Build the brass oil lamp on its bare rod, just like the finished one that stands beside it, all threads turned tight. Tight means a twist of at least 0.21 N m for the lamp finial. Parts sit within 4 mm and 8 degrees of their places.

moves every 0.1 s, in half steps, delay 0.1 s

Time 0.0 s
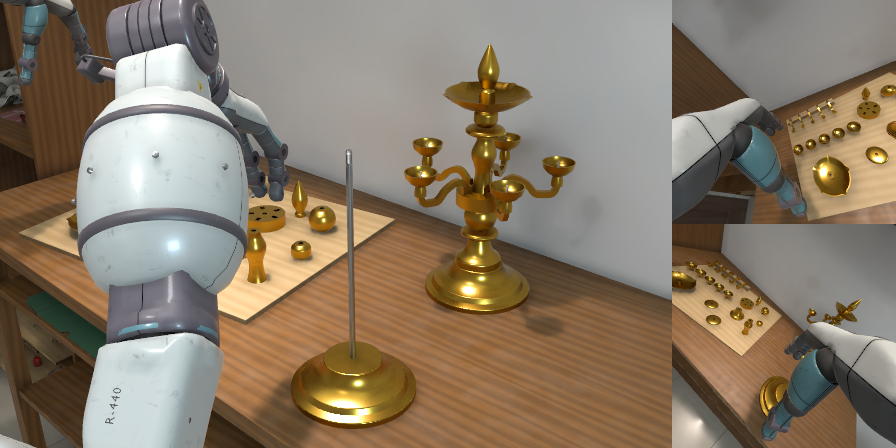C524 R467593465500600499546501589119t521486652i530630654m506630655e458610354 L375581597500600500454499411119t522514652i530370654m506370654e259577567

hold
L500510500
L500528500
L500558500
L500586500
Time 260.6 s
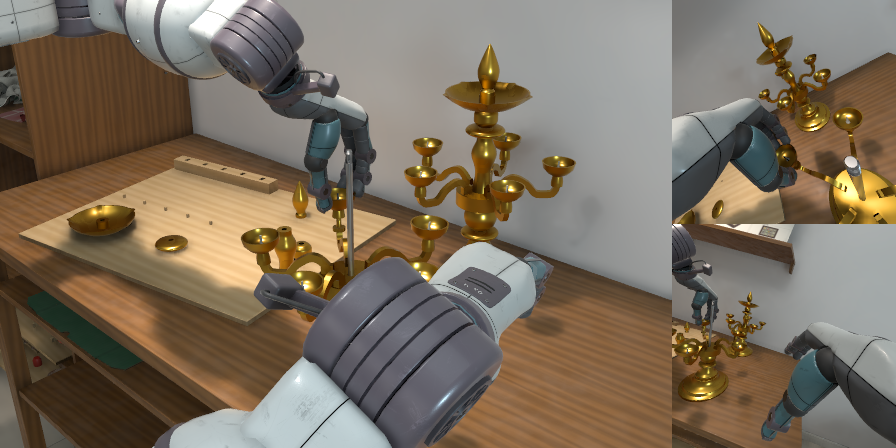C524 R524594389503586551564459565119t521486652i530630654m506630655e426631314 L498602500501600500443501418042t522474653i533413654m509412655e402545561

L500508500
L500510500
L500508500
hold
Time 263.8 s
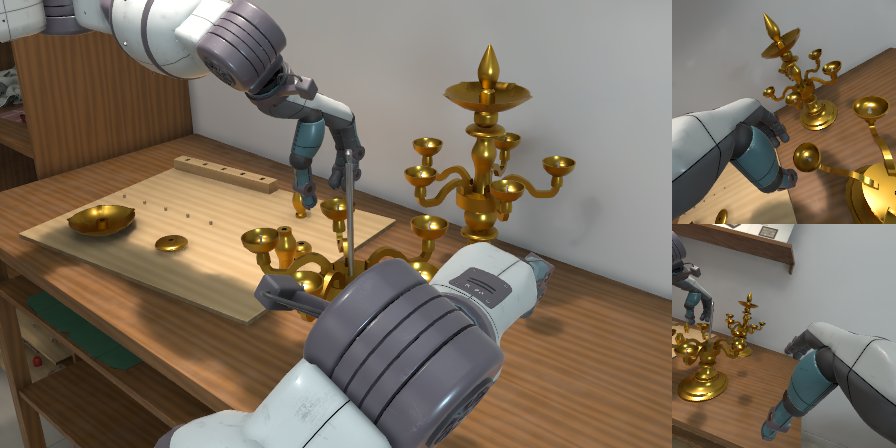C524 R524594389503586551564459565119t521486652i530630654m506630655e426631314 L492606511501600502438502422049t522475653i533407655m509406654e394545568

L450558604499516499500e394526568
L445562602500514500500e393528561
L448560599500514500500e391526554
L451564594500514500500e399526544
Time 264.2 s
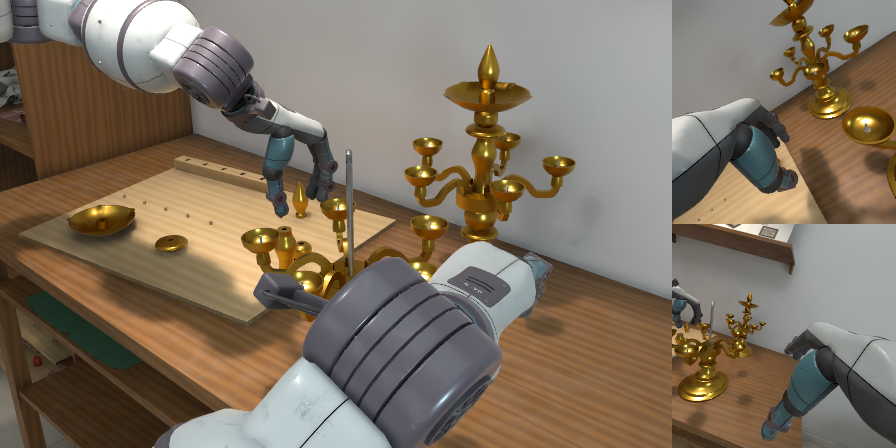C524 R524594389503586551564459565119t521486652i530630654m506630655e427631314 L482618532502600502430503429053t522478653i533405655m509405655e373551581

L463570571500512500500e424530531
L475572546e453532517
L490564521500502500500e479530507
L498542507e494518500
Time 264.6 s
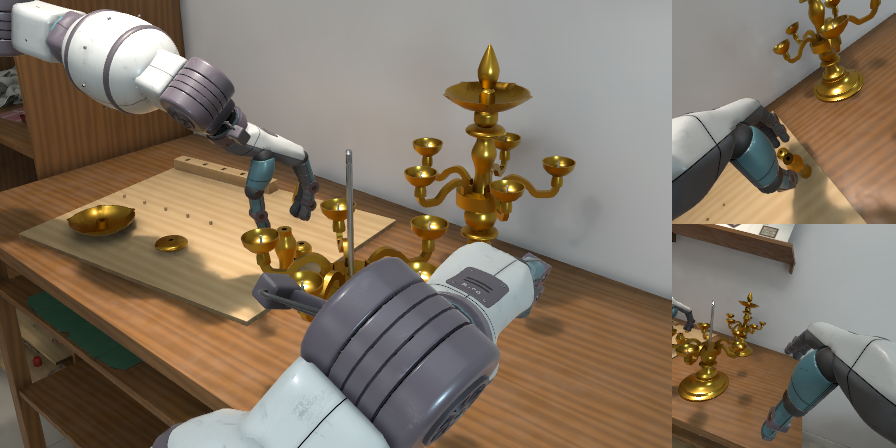C524 R524594389503586551564459565119t521486652i530630654m506630655e427631314 L474632545502600501425502434053t522479653i533405655m509405655e358557588

L501524499
L501508499500500500500
hold
hold
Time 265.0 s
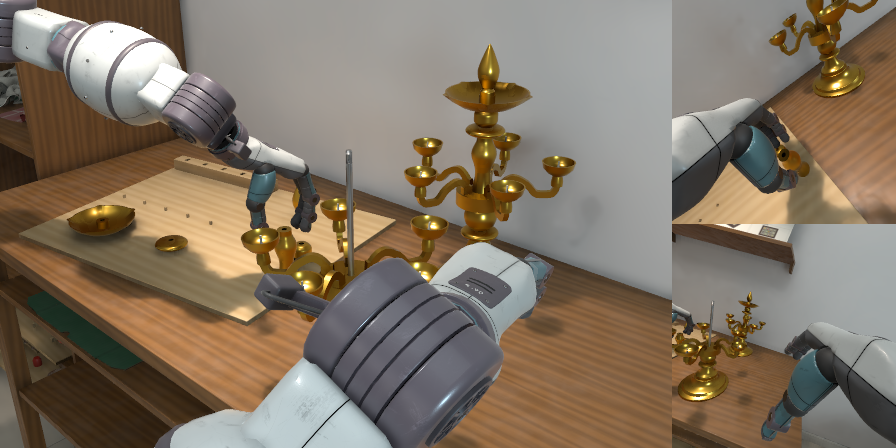C524 R524594389503586551564459565119t521486652i530630654m506630655e427631314 L475636545502600501425502434053t522479653i533405655m509405655e357559588

hold
L500510500t500498500i500502500m500501500
L503518500t500494499i500504499m500503499
L503528500t500498500i500503500m500502500
L501528501t500497500i500503500m500502500
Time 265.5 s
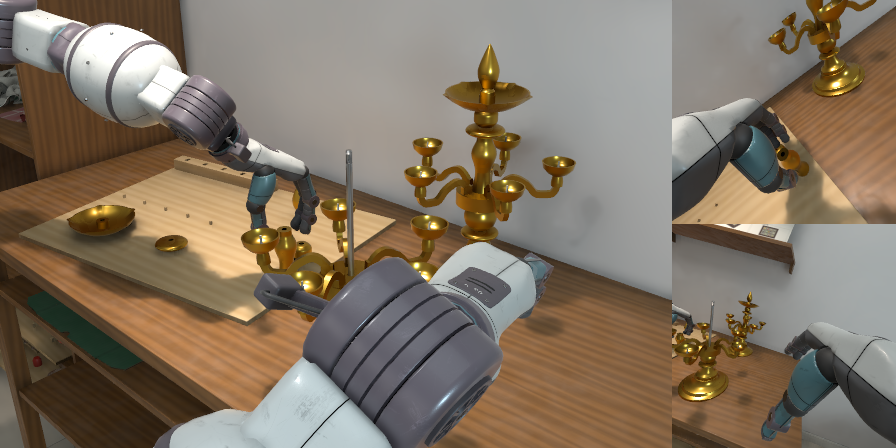C524 R524594389503586551564459565119t521486652i530630654m506630655e427631314 L475638545502600501425502434050t522477653i533407655m509406654e357560588

L500528503t500501500i501500500
L501520501
L500512500i500499500
hold
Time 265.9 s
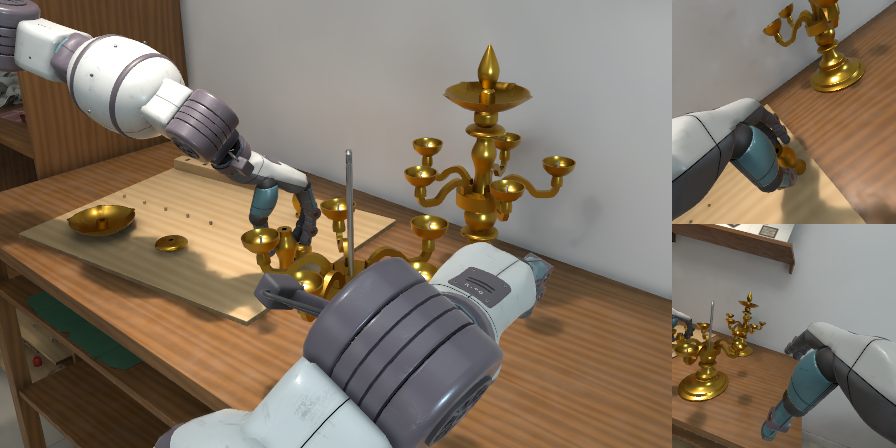C524 R524594389503586551564459565119t521486652i530630654m506630655e427631314 L475643545502600501425502434046t522475653i534409655m509408654e358563587

hold
Lt500499500i500502500m500502500
Lt500496500i500506500m500505500
hold
Lt500496500i500506500m500505500
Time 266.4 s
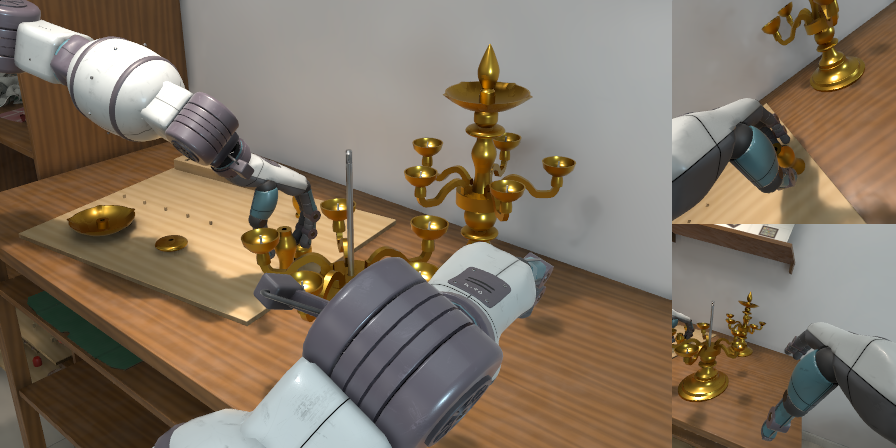C524 R524594389503586551564459565119t521486652i530630654m506630655e427631314 L475644545502600501425502434044t522475653i533410655m509410654e358564587

Lt500496500i500506500m500505500
Li500506500m500505500
Lt499496500i500506500m500505500
Lt499501500i500501499m500502500
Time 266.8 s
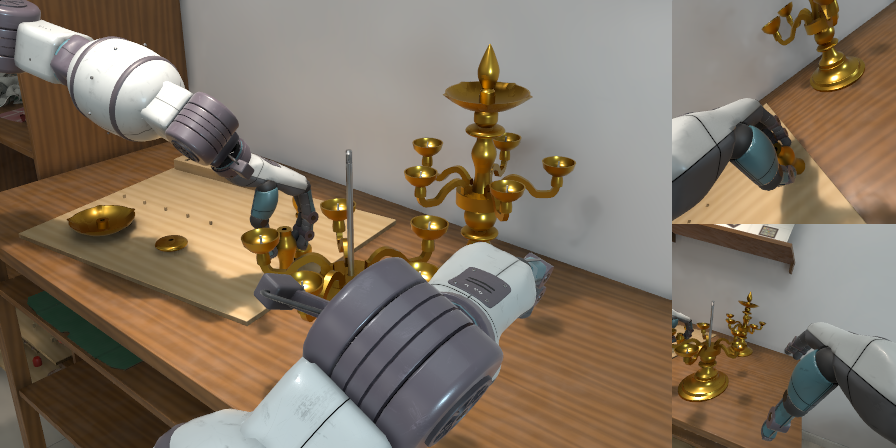C524 R524594389503586551564459565119t521486652i530630654m506630655e427631314 L475644545502600501425502434033t522470653i534417655m509416655e358564587

Lt500492498i499505498m500503498
Lt501483496i499509497m500507497
hold
hold
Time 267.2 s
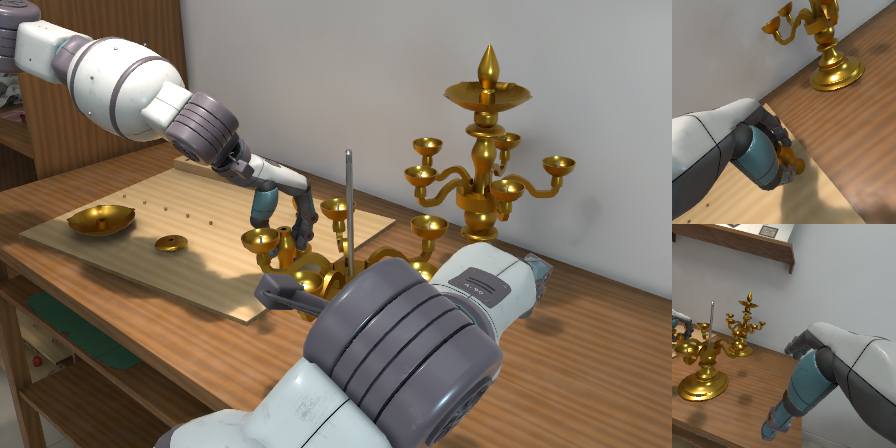C524 R524594389503586551564459565119t521486652i530630654m506630655e427631314 L475644545502600501425502434030t522469653i534418654m509418654e358564587

L500496500
L500486500
L499474499e500482503
L500460500t502484496i498509498m499508498e500474503
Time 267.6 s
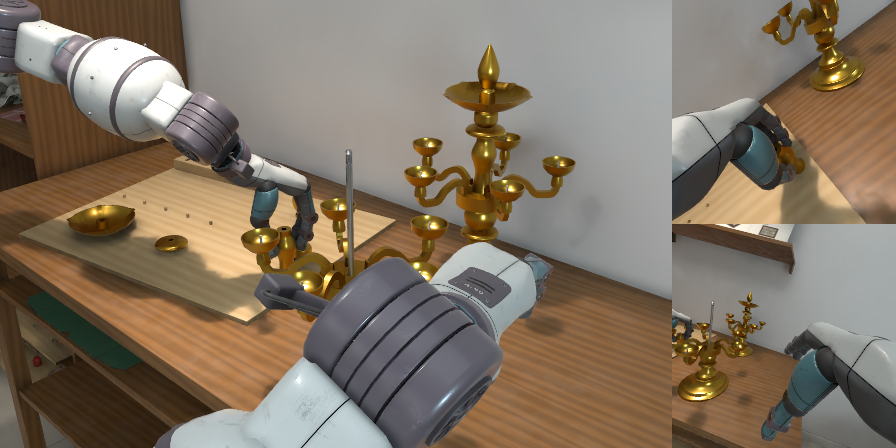C524 R524594389503586551564459565119t521486652i530630654m506630655e427631314 L475643545502600501425502434029t522468653i534419654m509418654e358564587

L499458499t502481495i498510497m499509497
L501464499t502479494i498511497
Lt502478494i498512497m500510496
hold
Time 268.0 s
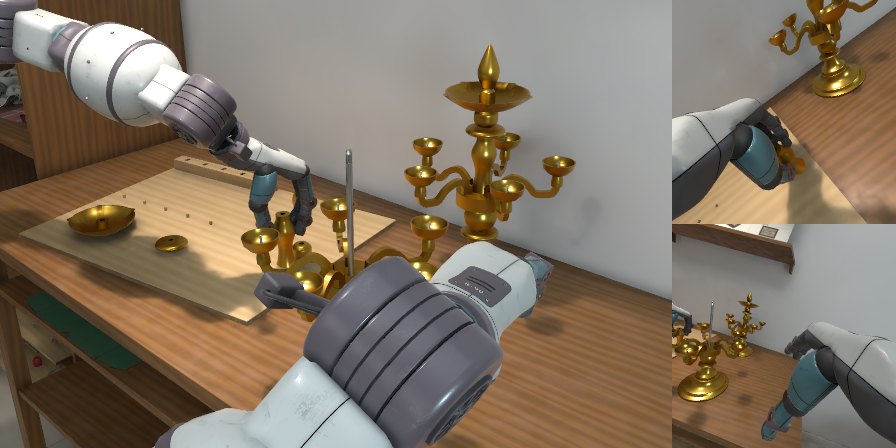C524 R524594389503586551564459565119t521486652i530630654m506630655e427631314 L475636545502600501425502434028t522468653i534419654m508419654e357560588

hold
hold
L500482500
L502466493
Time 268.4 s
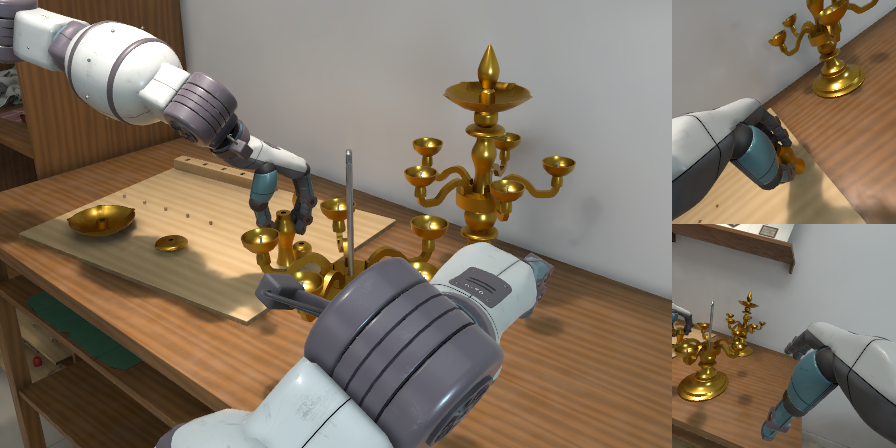C524 R524594389503586551564459565119t521486652i530630654m506630655e427631314 L475636545502600501425502434028t522468653i534419655m509419654e358559588

L509440475
L515426452e534464489
L523410437e546456484
L524406430e553454480
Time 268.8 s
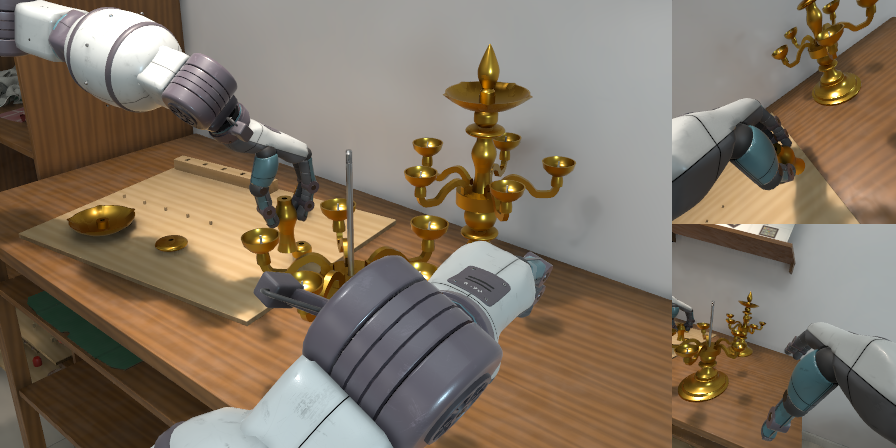C524 R524594390503586551564459565119t521486652i530630654m506630655e427631314 L477627541502600501425502434028t522468653i534419655m509419654e360556587

L526404428e557454476
L526404428e559454472
L526404428e559452469
L526406428e562452463
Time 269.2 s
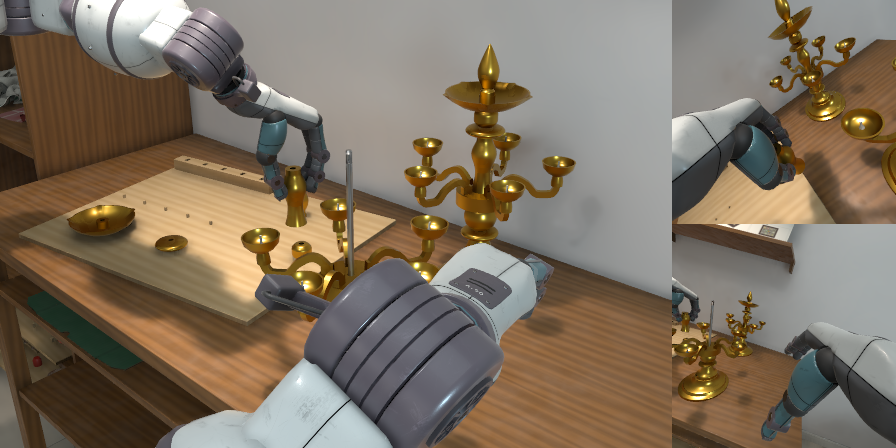C524 R524594389503586551564459565119t521486652i530630654m506630655e427631314 L482608527502600501425502434028t522468653i534419655m509419654e371547582

L526410426500500503500e560452462
L527406424e560446456
L527410421e562450452
L527416419e560456450
